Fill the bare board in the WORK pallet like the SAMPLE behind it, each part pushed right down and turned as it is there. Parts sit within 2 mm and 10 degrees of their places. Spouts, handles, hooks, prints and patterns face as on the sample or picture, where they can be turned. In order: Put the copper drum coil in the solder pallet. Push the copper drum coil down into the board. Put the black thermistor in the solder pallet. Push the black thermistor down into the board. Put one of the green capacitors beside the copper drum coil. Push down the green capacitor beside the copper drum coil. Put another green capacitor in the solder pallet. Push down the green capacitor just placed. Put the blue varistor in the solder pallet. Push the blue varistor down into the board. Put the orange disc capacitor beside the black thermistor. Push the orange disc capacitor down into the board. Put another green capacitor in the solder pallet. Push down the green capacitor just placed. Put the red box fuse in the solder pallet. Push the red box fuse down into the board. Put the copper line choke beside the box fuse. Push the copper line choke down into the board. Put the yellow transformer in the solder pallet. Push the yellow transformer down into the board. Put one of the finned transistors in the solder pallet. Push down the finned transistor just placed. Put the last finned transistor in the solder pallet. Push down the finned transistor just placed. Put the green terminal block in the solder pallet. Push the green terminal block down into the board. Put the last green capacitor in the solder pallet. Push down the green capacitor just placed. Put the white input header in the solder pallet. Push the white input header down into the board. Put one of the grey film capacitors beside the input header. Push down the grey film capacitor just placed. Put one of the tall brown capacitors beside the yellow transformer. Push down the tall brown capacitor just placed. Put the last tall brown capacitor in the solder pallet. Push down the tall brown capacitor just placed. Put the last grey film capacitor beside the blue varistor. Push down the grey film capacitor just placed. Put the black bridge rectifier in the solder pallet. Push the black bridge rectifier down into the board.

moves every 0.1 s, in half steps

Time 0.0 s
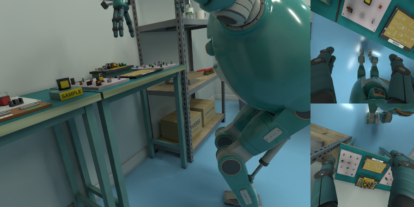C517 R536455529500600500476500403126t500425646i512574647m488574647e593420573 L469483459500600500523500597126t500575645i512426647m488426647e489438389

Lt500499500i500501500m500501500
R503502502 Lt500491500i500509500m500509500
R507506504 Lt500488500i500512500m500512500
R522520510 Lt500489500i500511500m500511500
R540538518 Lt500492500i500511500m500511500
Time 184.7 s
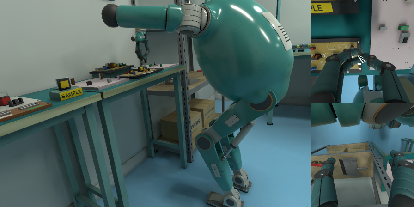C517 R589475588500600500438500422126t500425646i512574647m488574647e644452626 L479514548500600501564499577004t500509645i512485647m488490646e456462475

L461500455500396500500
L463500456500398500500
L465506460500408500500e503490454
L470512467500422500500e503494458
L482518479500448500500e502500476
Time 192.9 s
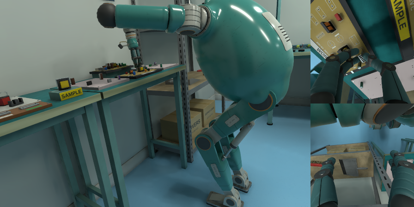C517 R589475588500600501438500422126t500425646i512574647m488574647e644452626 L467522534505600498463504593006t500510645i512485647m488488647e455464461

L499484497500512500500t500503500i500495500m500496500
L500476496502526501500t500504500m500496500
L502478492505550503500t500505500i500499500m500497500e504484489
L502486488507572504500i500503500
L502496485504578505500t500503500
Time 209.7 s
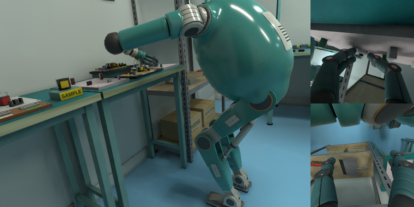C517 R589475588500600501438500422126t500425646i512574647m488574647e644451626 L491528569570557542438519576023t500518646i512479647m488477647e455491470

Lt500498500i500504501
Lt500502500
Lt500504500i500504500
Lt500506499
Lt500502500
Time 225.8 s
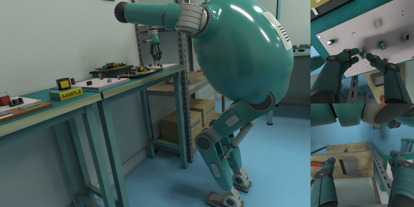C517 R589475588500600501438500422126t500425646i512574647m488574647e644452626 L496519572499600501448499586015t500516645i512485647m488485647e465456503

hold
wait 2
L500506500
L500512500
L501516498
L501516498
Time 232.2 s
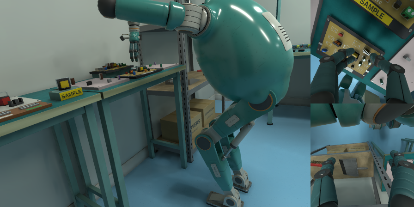C517 R589475588500600501438500422126t500425646i512574647m488574647e644452626 L467514533490599492510509599036t500527646i512474647m488474647e457455466

L528500532480564503500
L527502529478562502500
L527500529478562502500
L526500531478562499500e515488563
L525500530476558498500e522474563
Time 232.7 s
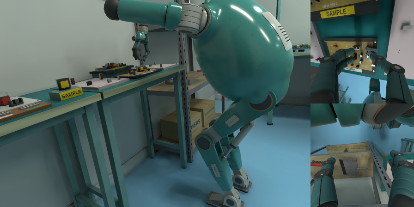C517 R589475588500600501438500422126t500425646i512574647m488574647e644451626 L475513541479596480567529568036t500527646i512474647m488474647e459454484

L521502523480546498500e521474548
L516504516485534498500e517480535
L509510509492520498500e512486520
L503516504497508498500e506494510
L500520500
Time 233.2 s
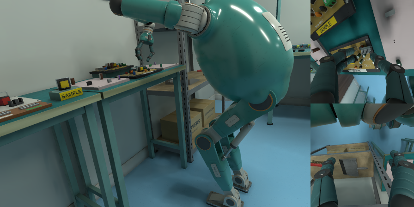C517 R589475588500600501438500422126t500425646i512574647m488574647e644452626 L478515545474593475583535544036t500527646i512474647m488474647e463449493

L500522500
L500520500
L500514500
L500506500
L500502500
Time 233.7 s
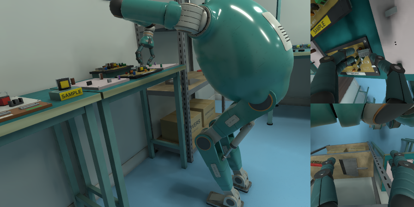C517 R589475588500600501438500422126t500425646i512574647m488574647e644452626 L478520545474593475583535544036t500527646i512474647m488474647e462451493

hold
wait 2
L500502500
L500504500501500503500
L498510499
L497516498
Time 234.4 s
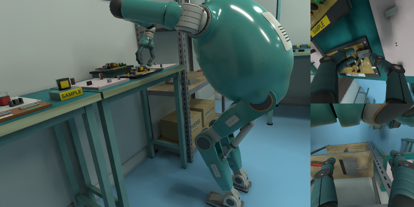C517 R589475588500600501438500422126t500425646i512574647m488574647e644452626 L478521545473593475582536544036t500527646i512474647m488474647e462452494

L497518496
L497518496
L497516498
L498512499
L500508500
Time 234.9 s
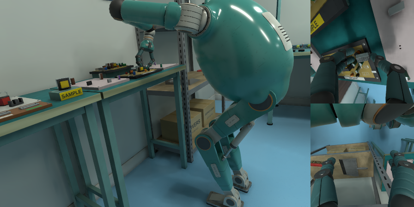C517 R589475588500600501438500422126t500425646i512574647m488574647e644452626 L477525545473593475582536544036t500527646i512474647m488474647e462454493

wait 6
L498502499
hold
L498502499
hold
hold
Lt500493500m500507500
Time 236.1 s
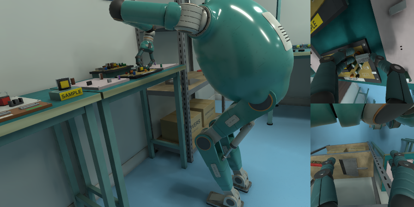C517 R589475588500600501438500422126t500425646i512574647m488574647e644452626 L477526544473593475582536544036t500527646i512474647m488474647e461455493

hold
Lm500507500
Lm500507500
Lt500497499m500508499
Lt500496499
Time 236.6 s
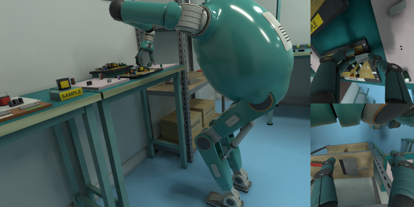C517 R589475588500600501438500422126t500425646i512574647m488574647e644452626 L477526544473593475582536544028t500522646i512474647m488479648e461454493

Lt500495498
Lt500493498
Lt500493497
Lt500493497
hold
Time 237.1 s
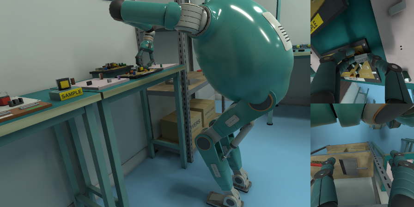C517 R589475588500600501438500422126t500425646i512574647m488574647e644452626 L477526544473593475582536544026t500520645i512474647m488478648e461454493

Lt500495499
Lt500496500
Lt500497501
L500500500t500498501
L499498502
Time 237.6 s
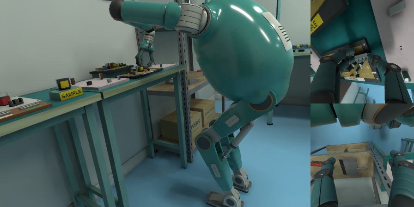C517 R589475588500600501438500422126t500425646i512574647m488574647e644452626 L477526545473593475582536544027t500520646i512474647m488478648e461454493

L499494502
L498490503
L500488504
L500488504
L501490503
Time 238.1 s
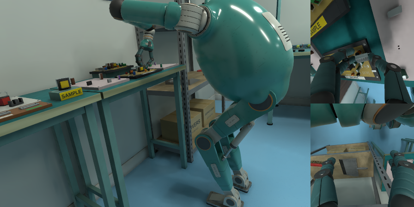C517 R589475588500600501438500422126t500425646i512574647m488574647e644452626 L477523545473593475582536544027t500521647i512474647m488479648e462453494

L499494502
hold
L500498500
hold
hold
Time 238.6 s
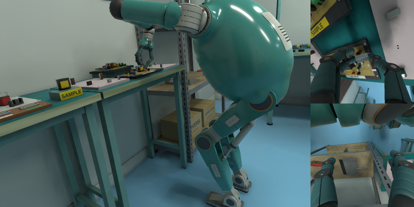C517 R589475588500600501438500422126t500425646i512574647m488574647e644452626 L477522546473593475582536544027t500521647i512474647m488479648e462453494

hold
L500496500
L500492500
L500488500
L501488503499500497500
L502490508500496488500
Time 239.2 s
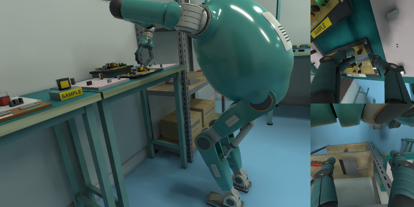C517 R589475588500600501438500422126t500425646i512574647m488574647e644452626 L477520546473593475583535544027t500521647i512474647m488479648e462452493

L506494515499492477500
L505498524495488463500
L508500532492484452500
L510500535491480447500
L512500536491480447500e504536530
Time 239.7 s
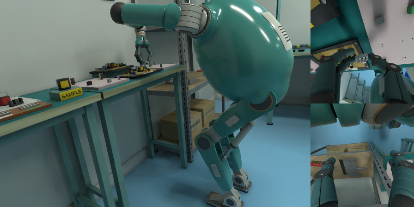C517 R589475588500600501438500422126t500425646i512574647m488574647e644452626 L480519552511595469584508554027t500521647i512474647m488479648e462459497

L510502531491484454500
L508504523493488464500
L505510512496492479500
L502516505498496492500
L500522500
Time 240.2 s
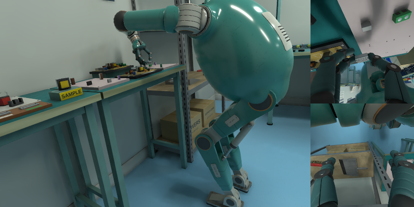C517 R589475588500600501438500422126t500425646i512574647m488574647e644452626 L482521558540586467577488562027t500521647i512474647m488479648e463466502

L500522500
L500518500
L500514500
L500508500
hold
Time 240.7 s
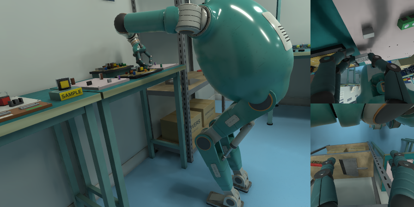C517 R589475588500600501438500422126t500425646i512574647m488574647e644452626 L482526557540586467577488562027t500521647i512474647m488479648e463469503

hold
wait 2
L500504500
L500508500
L500510500
L500510500
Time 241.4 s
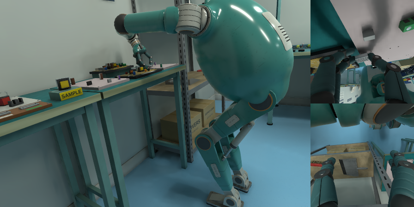C517 R589475588500600501438500422126t500425646i512574647m488574647e644452626 L482527558540586467577488562027t500521647i512474647m488479648e463469503

L500508500
L500506500
hold
L500502500
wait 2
Lt500500499m500504499
Lt500501500m500501500
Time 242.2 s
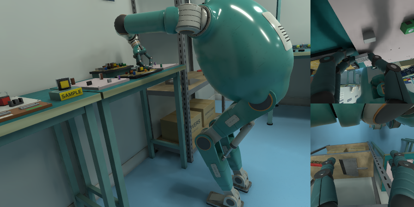C517 R589475588500600501438500422126t500425646i512574647m488574647e644452626 L482528557540586467577488562028t500521647i512474647m488479648e462470503

Lt500501500i500498500m500498500
Lt500503500i500497500m500497500
Lt500504500i500495500m500496499
Lt500508500i500495500m500493499
L500496500t500505499i500498500m500496499
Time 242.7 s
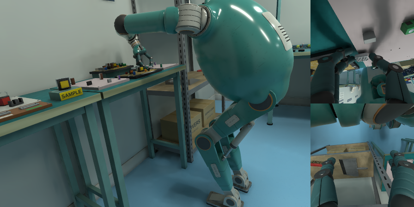C517 R589475588500600501438500422126t500425646i512574647m488574647e644452626 L482528558540586467577488562037t500526647i512470647m488475648e462470503

L499492502t500502499i500501500m500499499
L496484503i500503500
L496480503t500499500i500505500
L496480503
L498480503t500499500
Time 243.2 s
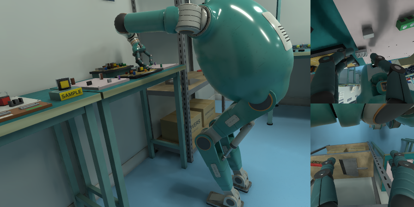C517 R589475588500600501438500422126t500425646i512574647m488574647e644452626 L481524558539586467577488562037t500528646i512473647m488473647e463468503

L498484503
L496490503
L497496501
L500498500
hold
hold
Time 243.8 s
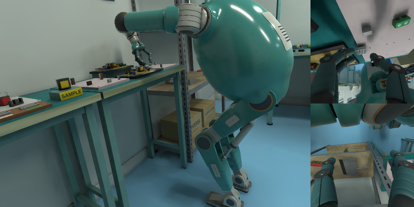C517 R589475588500600501438500422126t500425646i512574647m488574647e644452626 L481522559540586467577488562036t500527646i512474647m488473647e463467504

hold
L499498502t500498500i500501500m500502500
L496494503t500493498i500505499m500506499
L495488504t500497499i500502499m500502499
L495486504503502499500t500492498i500506499m500506499
L495488504506506497500t500499500i500501500m500502500
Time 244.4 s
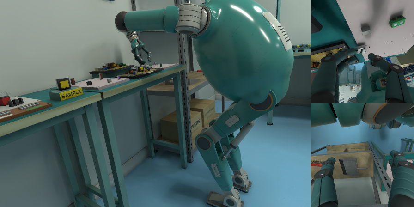C517 R589475588500600501438500422126t500425646i512574647m488574647e644452626 L480519559540586467578487561025t500521644i512478646m488478646e464466504

L496492500512510495500t500495499i500504499m500505499
L497496494528518490500t500504502i500498501m500498501
L499498490543528485500
L499498486553536484500t500504501m500497501e470506422
L501500487558540486500
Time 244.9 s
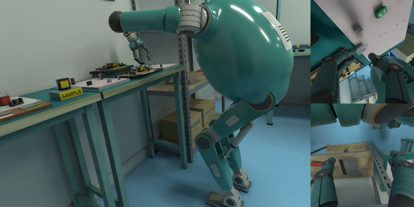C517 R589476588500600500438500422126t500425646i512574647m488574647e644452626 L479519558544589488587462531029t500524646i512477647m488478647e459467493

L501500487560540490500
L499500486561540493500
L500500484562540496500
L502500485563540498500
L501500487563538503500
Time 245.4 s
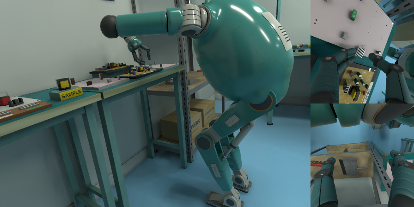C517 R589475588500600500438500422126t500425646i512574647m488574647e644452626 L480519555548586518587456478029t500524645i512477647m488477647e454474470

L501502487563538505500
L499502486564538508500e505524425
L501502487562536512500
L501502487563532514500
L501502487562530516500
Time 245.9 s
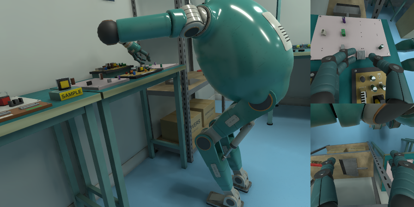C517 R589475588500600500438500422126t500425646i512574647m488574647e644452626 L480519552552569550572496431029t500524645i512477647m488477647e455481450

L500502488555524517500
L500502491544518515500
L500502496526512510500
L501504498513506505500
L502506501
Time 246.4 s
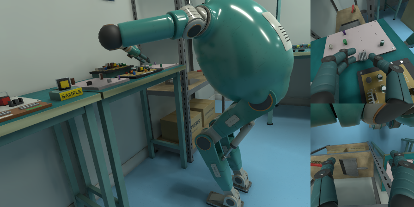C517 R589475588500600500438500422126t500425646i512574647m488574647e644452626 L480519551553558562562523425029t500524645i512477647m488477647e458486440

L500508500
L500508500
L500506500
hold
L500502500
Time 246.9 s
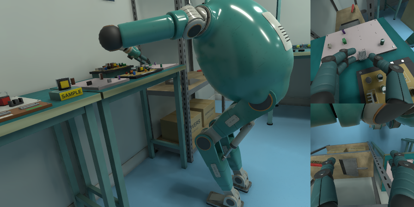C517 R589475588500600501438500422126t500425646i512574647m488574647e644452626 L480521551553558562562523425029t500524645i512477647m488477647e458487440

hold
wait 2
L502502501
L501506503
L503512504
L506516506
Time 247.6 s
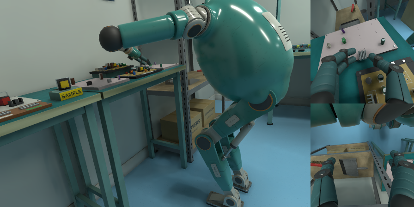C517 R589475588500600501438500422126t500425646i512574647m488574647e644452626 L480522551553558562562523425029t500524645i512477647m488477647e458488440

L507520508e498504508
L507520508
L505516507
L504514505
L503510502
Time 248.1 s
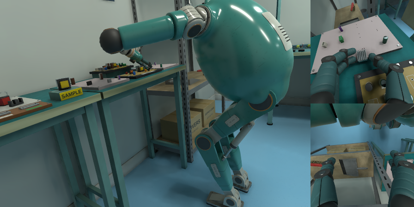C517 R589475588500600501438500422126t500425646i512574647m488574647e644452626 L482526553553558562562523425029t500524645i512477647m488477647e458490442

hold
L500502500
hold
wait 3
Lt500495500m500506500
hold
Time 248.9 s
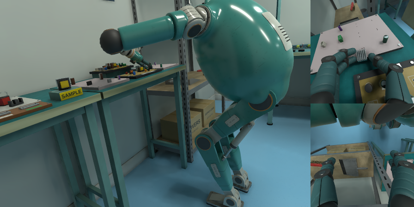C517 R589475588500600501438500422126t500425646i512574647m488574647e644452626 L482527553553558562562523425026t500522645i512477647m488480647e458490442

Lm500506500
Lm500504500
Lt500498500m500506499
Lm500508499
Lt500497500
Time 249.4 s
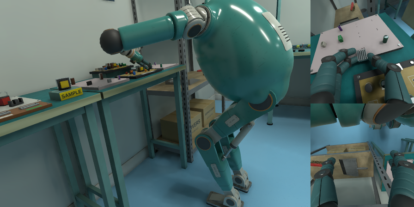C517 R589475588500600501438500422126t500425646i512574647m488574647e644452626 L482527553553558562562523425022t500520646i512477647m488484647e458490442

Lt500496500m500509498
Lt500495499m500509497
Lt500494498m500508497
hold
hold
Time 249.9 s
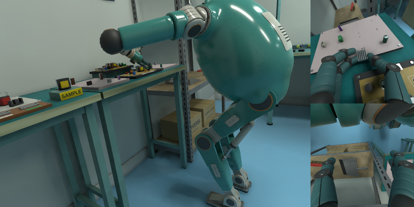C517 R589475588500600501438500422126t500425646i512574647m488574647e644452626 L482527553553558562562523425021t500519646i512477647m488484648e458490442

L500498500
L500496500
L500494500
L500492500
L499490502
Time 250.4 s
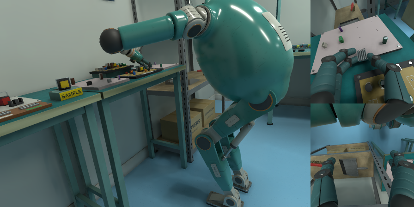C517 R589475588500600501438500422126t500425646i512574647m488574647e644452626 L482526553553558562562523425021t500519646i512477647m488484648e458489442

L499488502
L500484500
L503482499
L502480501
L499482502
